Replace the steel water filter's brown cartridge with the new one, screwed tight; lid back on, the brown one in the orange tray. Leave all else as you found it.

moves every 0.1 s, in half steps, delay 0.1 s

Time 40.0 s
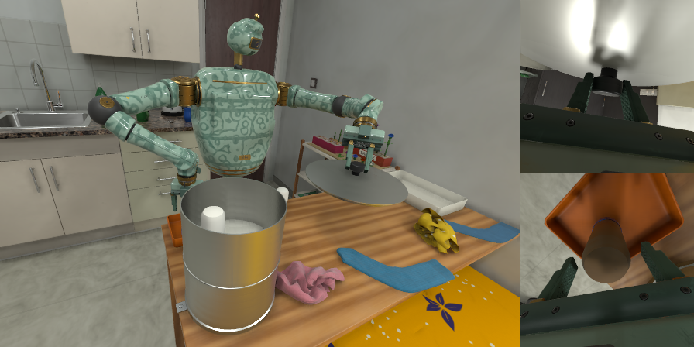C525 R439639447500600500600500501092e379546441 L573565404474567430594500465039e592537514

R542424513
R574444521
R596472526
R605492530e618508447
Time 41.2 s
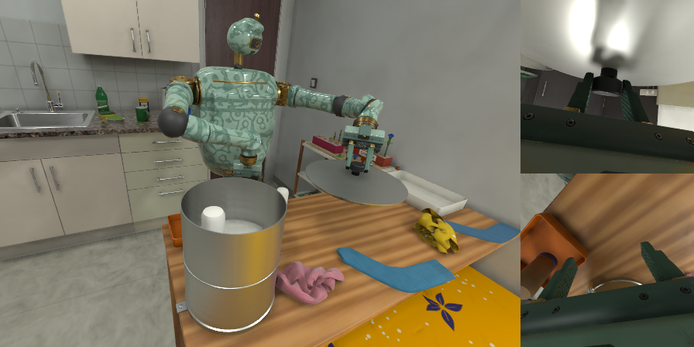C525 R497624467499600500600501501092e437548429 L573565404474567430594500465039e592537514

R592502562
R589500564
R587500568e587520553
R585502569
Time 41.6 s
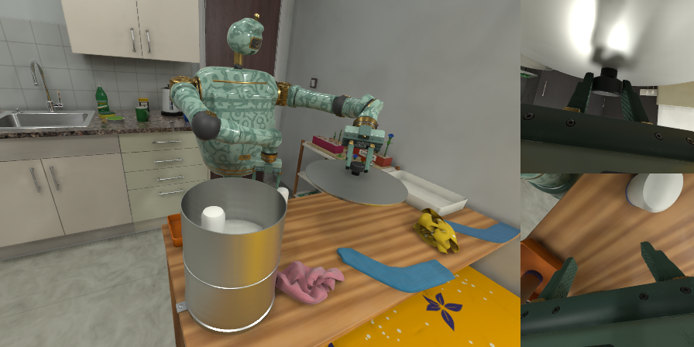C525 R518624481499600500600501501092e460551438 L573565404474567430594500465039e592537514

R581506566
R574510559
R548520538
R520526516
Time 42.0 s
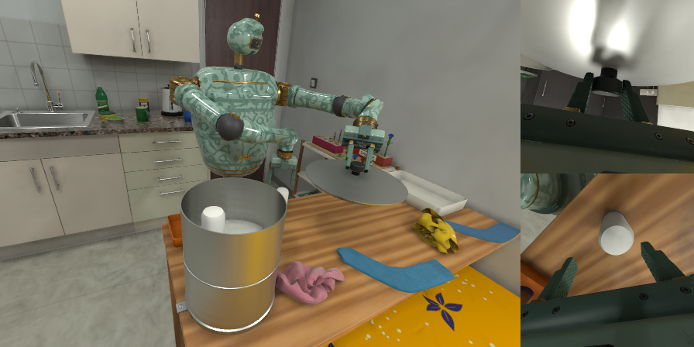C525 R535626495499600500600501501092e477554452 L573565404474567430594500465039e592537514

R507518503
hold
hold
hold
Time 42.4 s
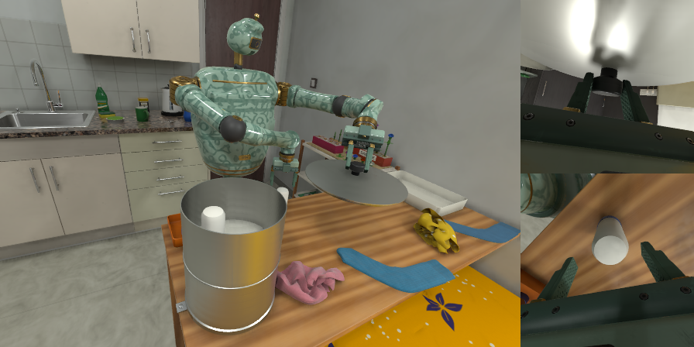C525 R536630496499600500600501501092e480557456 L573565404474567430594500465039e592537514

R501508497
R502518496
R503534498
R503546501
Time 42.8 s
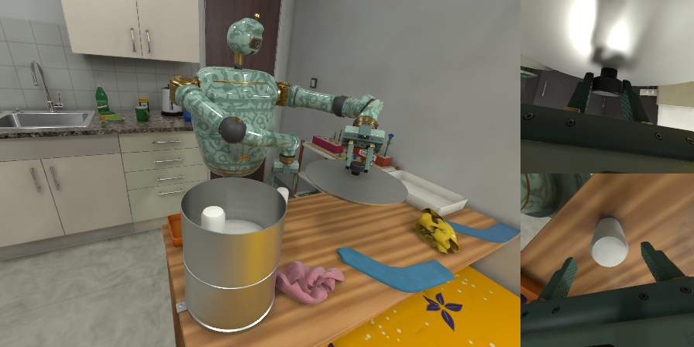C525 R537633495499600500600501501092e479558456 L573565404474567430594500465039e592537514

R501548502
R498544501
R498536501499500498500
R498526501e494522509
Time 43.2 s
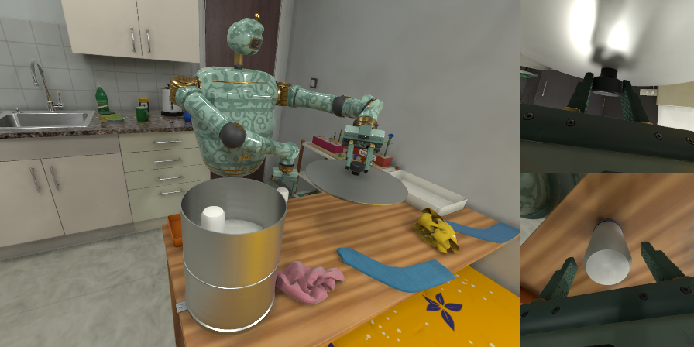C525 R537644495499600500600501501092e479565460 L573565404474567430594500465039e592537514

R500512500
hold
hold
R498498501500500500460
R500498500500500500460
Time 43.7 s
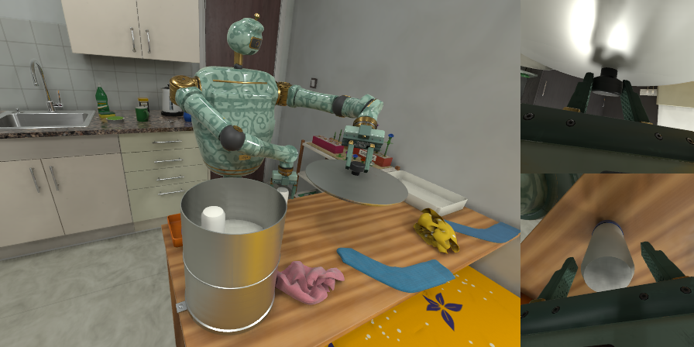C525 R537646495500600500600500501092e479566461 L573565404474567430594500465039e592537514

R500500500500500500460
R500500500500500500460
R500500500500500500490
R500500500500500500490
R500498500500500500490
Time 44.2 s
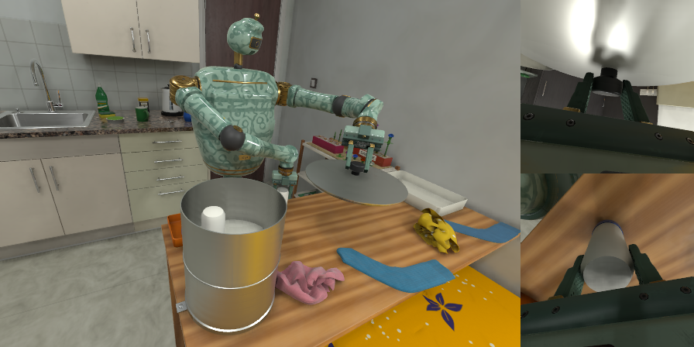C525 R537646495499600500600501501060e479566461 L573565404474567430594500465039e592537514

R500486500
R499468498
R497438495500498500500
R494412487500496500500
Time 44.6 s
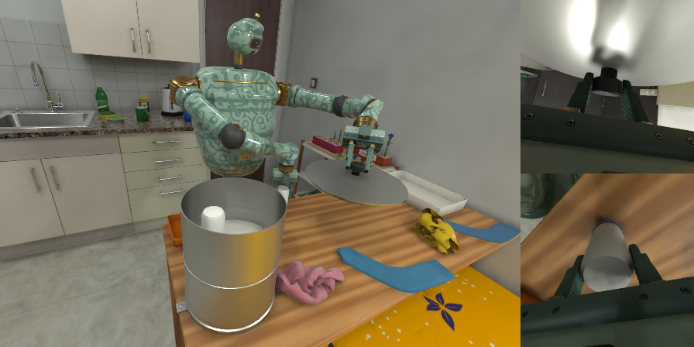C525 R537641495499600500600501501060e479565459 L573565404474567430594500465039e592537514

R490402473500496500500
R484406458500496500500
R481412441e466448451
R477418431500498500500e458452451
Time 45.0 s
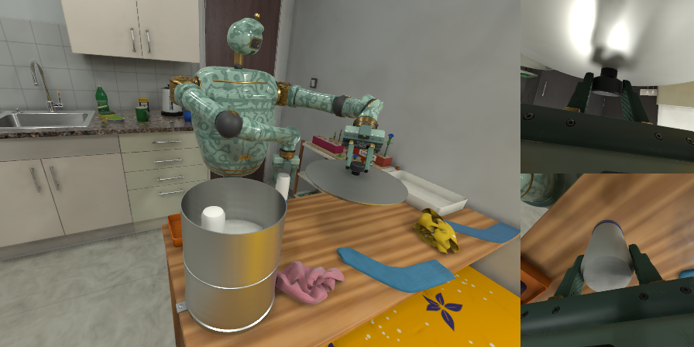C525 R534619485500600500600500504060e474549448 L573565404474567430594500465039e592537514

R475424428500496500500e456448455
R475424425e458444461
R476424427500498500500
R475424428500496500500
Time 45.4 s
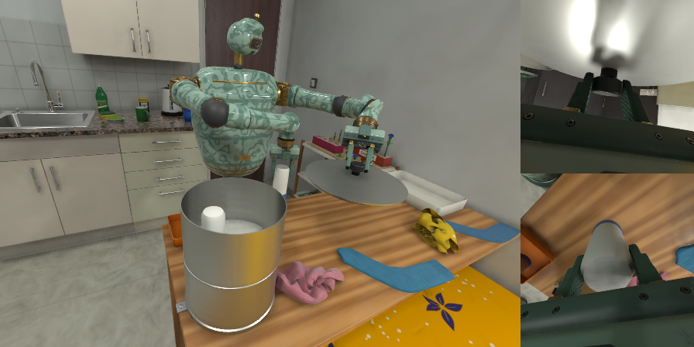C525 R529602469500600501600500507060e464537438 L573565404474567430594500465039e592537514

R476424427
R475424425498498501500
R475424425498496501500
R475424425
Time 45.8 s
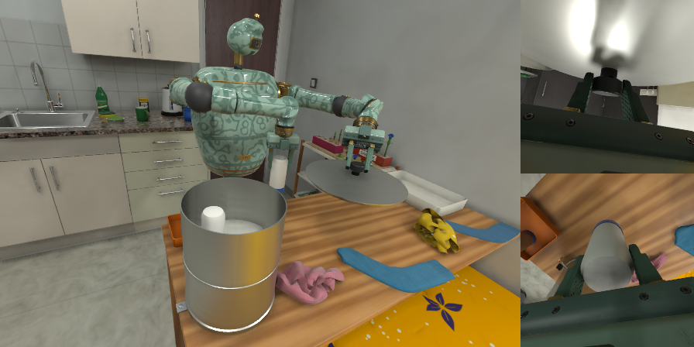C525 R523586453500600500600500509060e454526434 L573565404474567430594500465039e592537514

R475424428499498498500
R475424428499496498500
R475424428
R475426425498498501500
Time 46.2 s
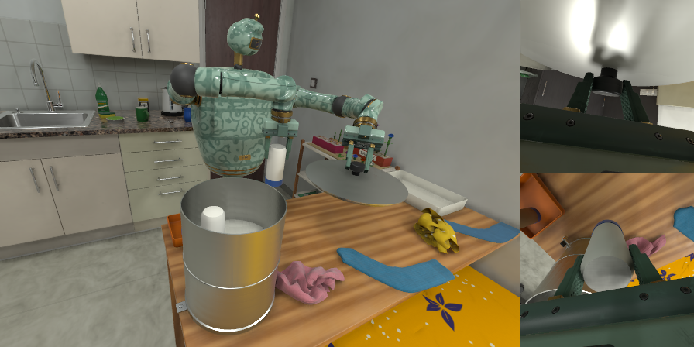C525 R518570436500600501599500512060e445515433 L573565404474567430594500465039e592537514

R474430424498496501500
R474436419
R470448414500498500500
R468462406500496500500
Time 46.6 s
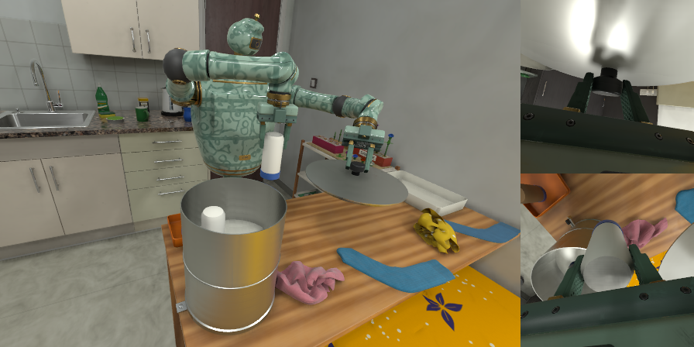C525 R512557418500600501599500514060e442508434 L573565404474567430594500465039e592537514

R467476402
R467486402497498499500
R469498408497496499500
R471508419498496501500
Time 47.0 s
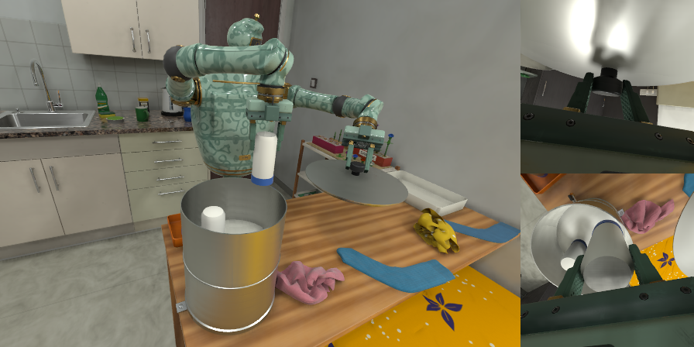C525 R505554397501600501599499517060e444508434 L573565404474567430594500465039e592537514

R481518448
R491522479
R498514497
hold
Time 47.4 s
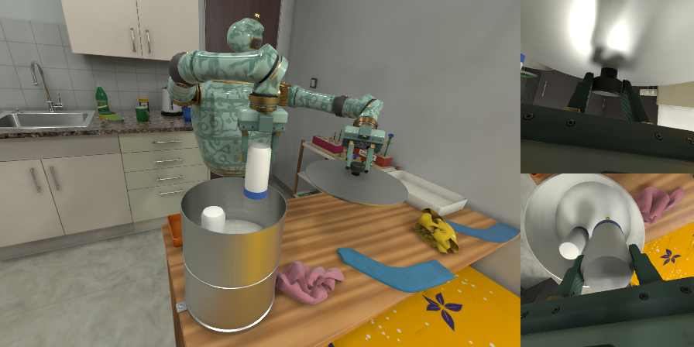C525 R502558389500600500598500518060e446511434 L573565403474567430594500465039e592537514

hold
hold
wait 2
R499496506
hold
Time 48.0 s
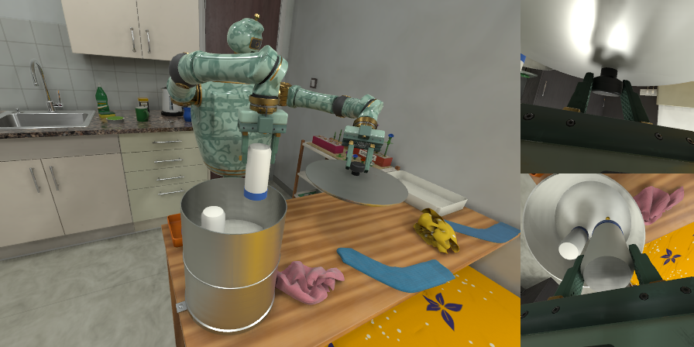C525 R503558389500600500598500518060e446511434 L573565404474567430594500465039e592537514

hold
hold
R499508503500496500500
R499524503500494500500
R499544503500492500500
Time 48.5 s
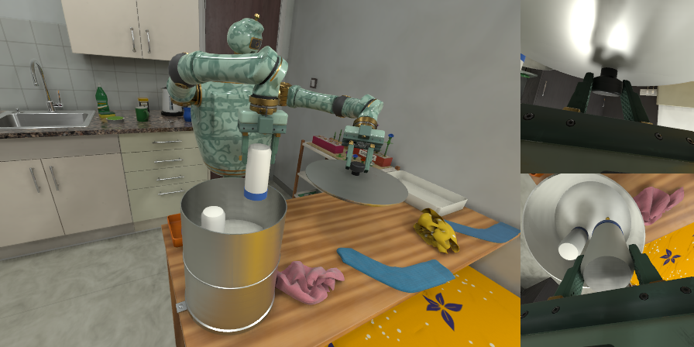C525 R503559390500600500598500519060e446512434 L573565404474567430594500465039e592537514

R498560504500488500500
R497570502500486500500
R497572502500486500500
R498572504500488500500
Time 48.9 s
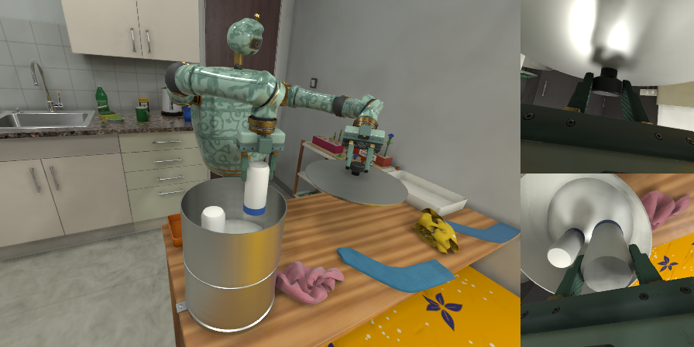C525 R503573389500600500596500527060e444518431 L573565404474567430594500465039e592537514

R498568504500488500500
R498558504e496540493
R499546503
R499532503
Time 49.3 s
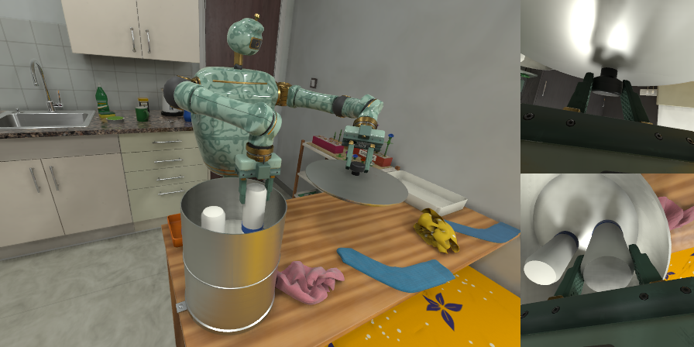C525 R502589390500600500594500535060e442527430 L573565404474567430594500465039e592537514

R501522504
R498514504
R498510504
R498506501
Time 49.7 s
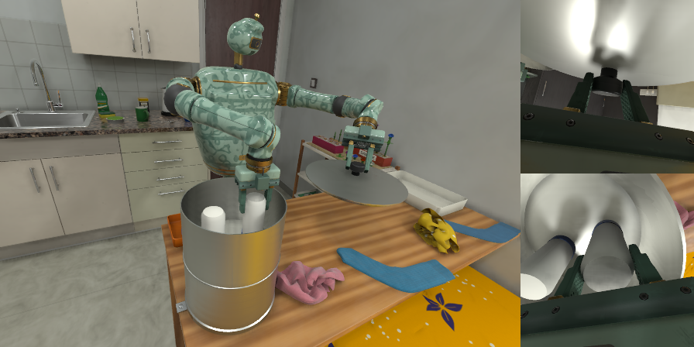C525 R503595390500600500594500535060e443531429 L573565404474567430594500465039e592537514

R499504503
R499500503
hold
hold
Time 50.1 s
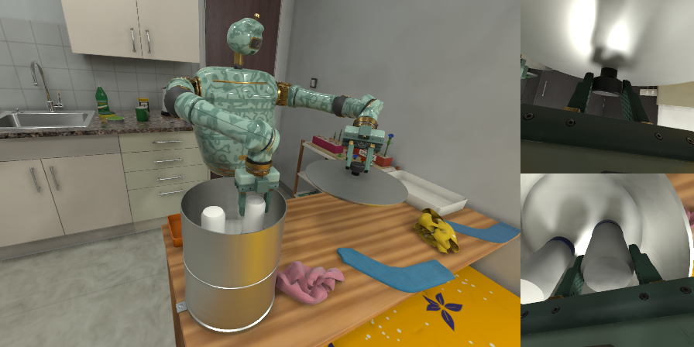C525 R502597390500600500594500535060e443533429 L573565404474567430594500465039e592537514

R499504503
R499512503500502500500
R498510501500522500500
R499502503498546501500
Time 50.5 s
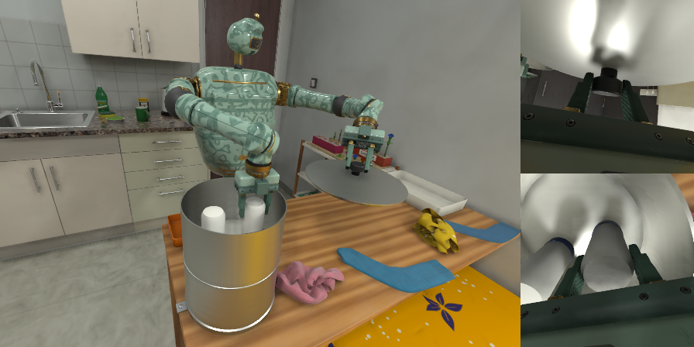C525 R502599389500600500594500534061e443534429 L573565404474567430594500465039e592537514

R499502503498574501500
R499502503498594501500
R499502503498604501500
R499502503498606501500
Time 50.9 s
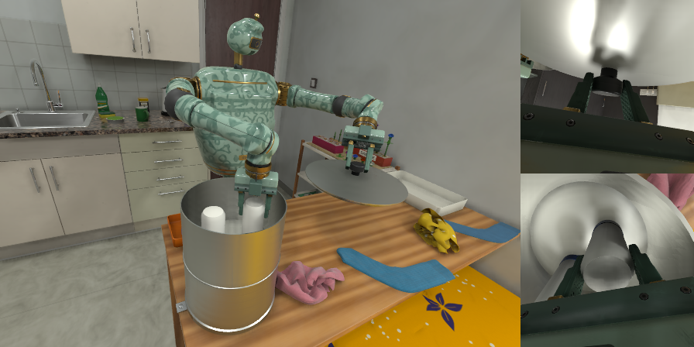C525 R503599390500600501596500473060e443535429 L573565404474567430594500465039e592537514

R498502504498608501500
R498502504498606501500
R498502504498606501500
R498502504499608503500
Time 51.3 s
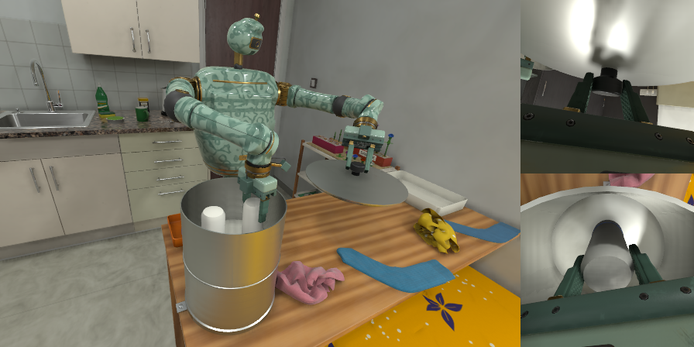C525 R503599389501600501555500417060e442536429 L573565404474567430594500465039e592537514

R496502505499608503500
R496502505499606503500
R496502505499606503500e500518500
R496502505499606503500
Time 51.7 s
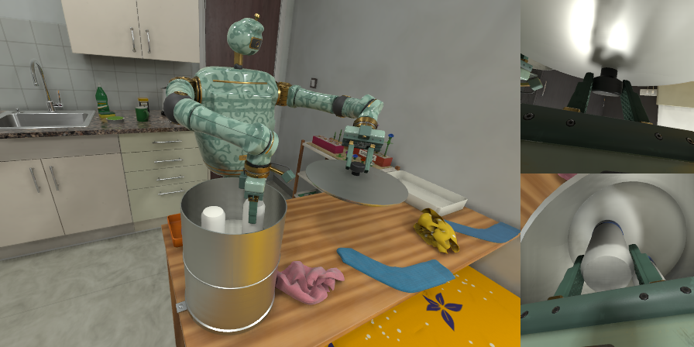C525 R503599389501600500478500403060e442537429 L573565404474567430594500465039e592537514

R497502507499606503500
R497502507499606503500
R497502507501606504500
R497502507502606503500
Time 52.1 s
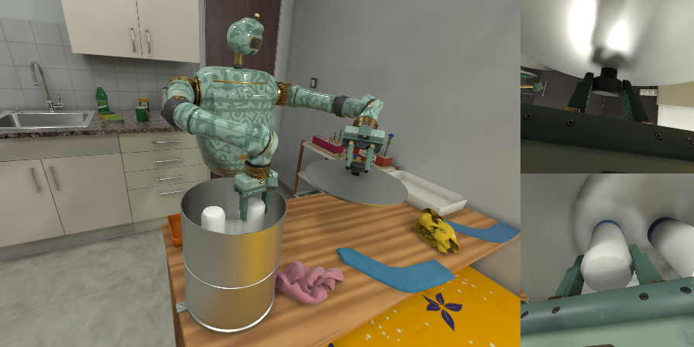C525 R503599389501600500409501458060e442541429 L573565403474567431594500465039e592537514

R497502507501608502500
R498502508501608502500
R498502508501606502500
R500502507501606502500
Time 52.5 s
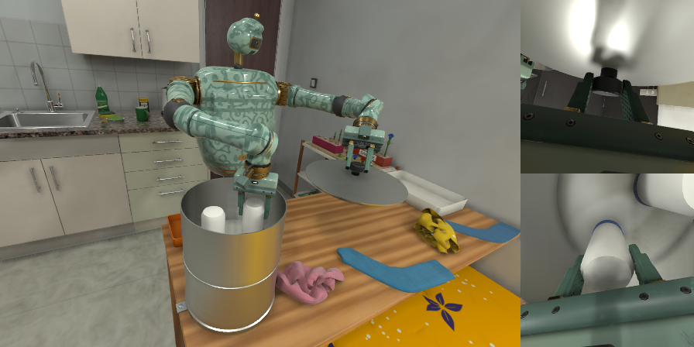C525 R502599389501600499404501528060e441542429 L573565403474567431594500465039e592537514

R500502507501606502500
R500500507501606502500
R500500507501606502500
R502500506501606502500
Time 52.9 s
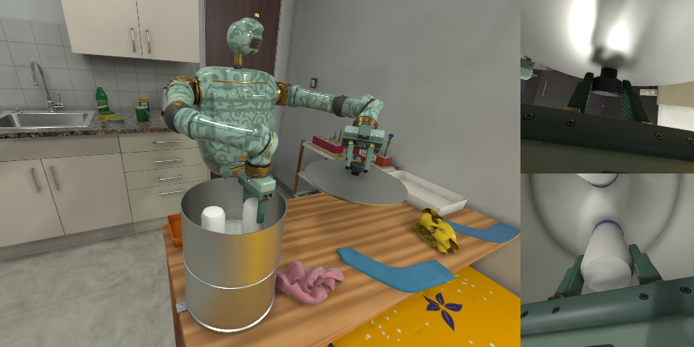C525 R502600389500600499454501589060e442544430 L572565404474567430594500465039e592537514

R502500506500606500500
R501500504500606500500
R501500504500606500500
R501500504500602500500
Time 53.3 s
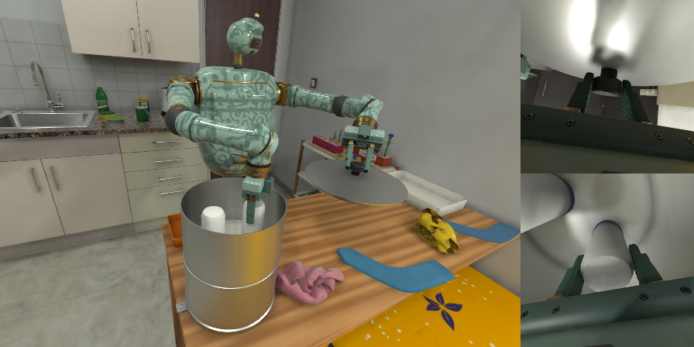C525 R502600389500600500542500591060e442547430 L573565404474567430594500465039e592537514

R502500503500582500500
R502500503500558500500
R501500502500530500500
R499500503500510500500
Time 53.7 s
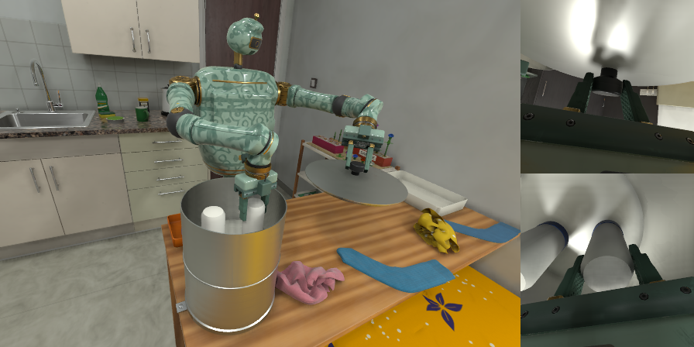C525 R502600389500600500583500555060e443549431 L572565404474567430594500465039e592537514

hold
hold
R499504503500500500510
hold
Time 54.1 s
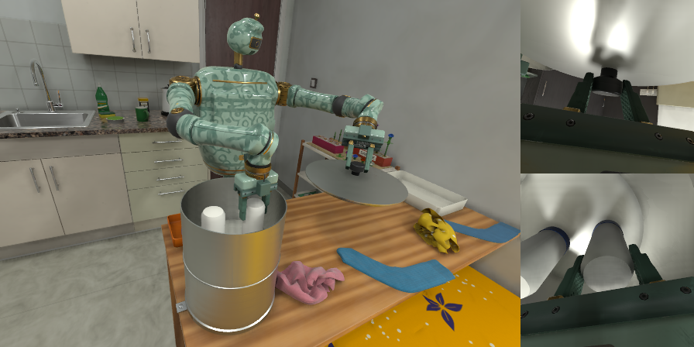C525 R502600389500600500585500553060e443549431 L573565404474567430594500465039e592537514

hold
R500498500
R500498500500496500500
R498498501500476500500
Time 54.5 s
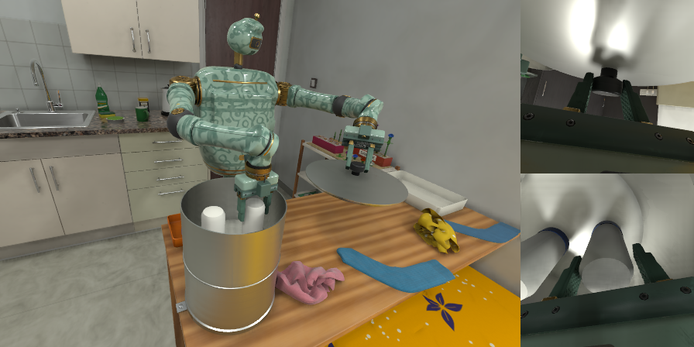C525 R502600390500600500585500553070e443549431 L573565404474567430594500465039e592537514

R498498501500452500500
R498498501500426500500
R498498501500406500500
R498498501502396499500
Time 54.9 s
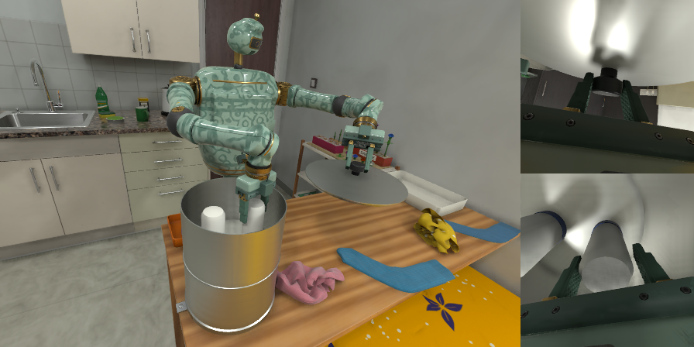C525 R502600390499600500553500585070e442547430 L573565404474567430594500465039e592537514

R499498503502396499500
R499500503500394500500
R498498501500394500500
R500498500500394500500
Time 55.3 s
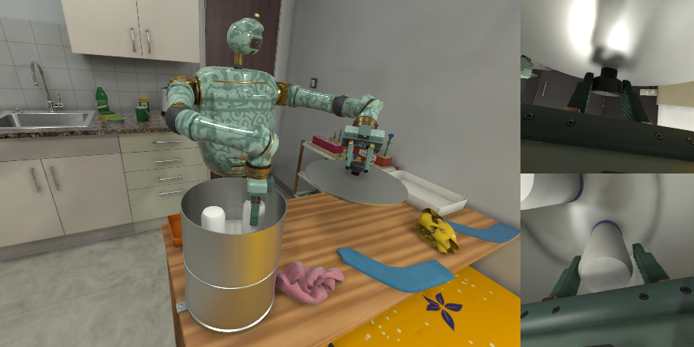C525 R502600390500600500486500599070e442545430 L573565404474567430594500465039e592537514

R498498501500396500500
R498498501502396499500
R498498501502394499500
R501498502500394500500
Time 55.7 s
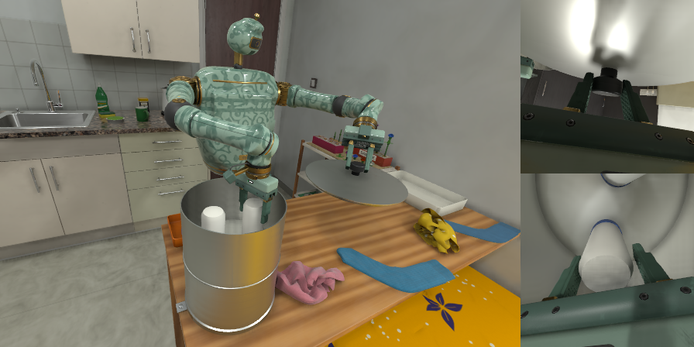C525 R502600390500600500413500549070e442541429 L573565404474567430594500465039e592537514

R500498500500396500500
R498498501500396500500
R499498503500394500500
R499498503502394499500
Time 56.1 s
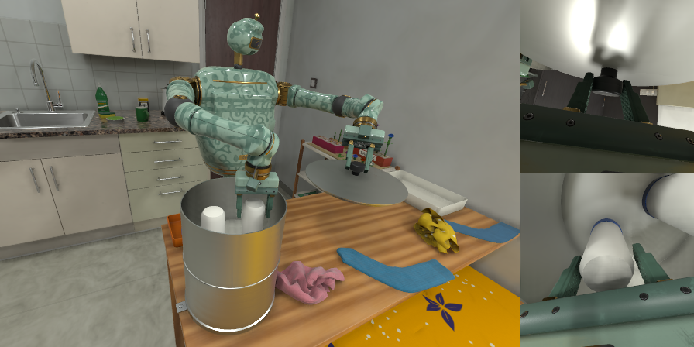C525 R502600389500600500404500471070e442539429 L573565404474567430594500465039e592537514

R498498501502396499500
R498498501500394500500
R498498501500394500500
R501498502502396499500
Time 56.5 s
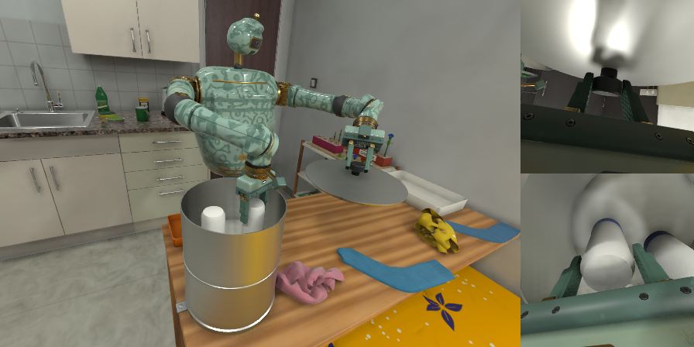C525 R502600390500600500455500411070e442537429 L573565404474567430594500465039e592537514

R501498502502396499500
R498498501500394500500e502498499
R498498501500394500500
R498500501502396499500
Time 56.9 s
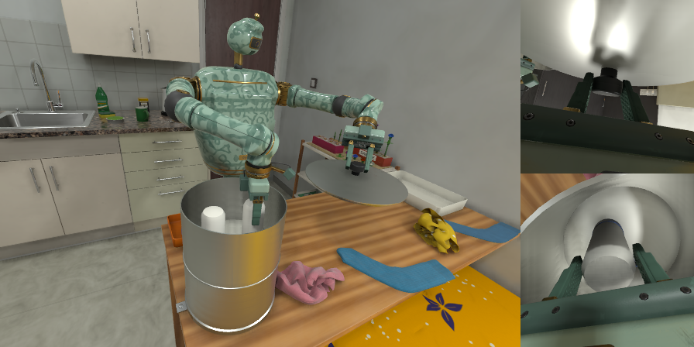C525 R502600390500600500534500406070e443536429 L573565404474567430594500465039e592537514

R498498501502394499500
R499498503500394500500
R499498503500394500500
R499498503500394500500
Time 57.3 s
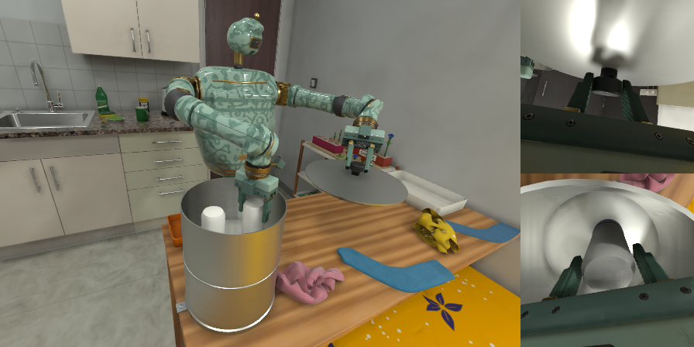C525 R502600390500600500591500460070e443534429 L573565404474567430594500465039e592537514

R498498501500398500500
R498498501500418500500
R500500500500442500500
R500500500501468502500
